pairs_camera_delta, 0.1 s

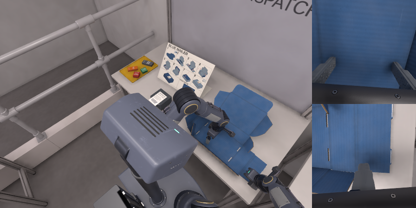R 492 385 901, 4 20 98, 71 68 -17, 0. L 368 207 1074, 9 59 80, -75 57 -34, 110. Base. Camera 1831, -9 -59 -80

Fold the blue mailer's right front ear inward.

R: position x=-27 y=+18 z=+2 grip=+1 | L: position x=+0 y=+5 z=+6 rotation rx=+0.0 ry=+0.1 rz=+0.2 grip=+1 | base forward=+0 left=+0 turn_left=+0.0
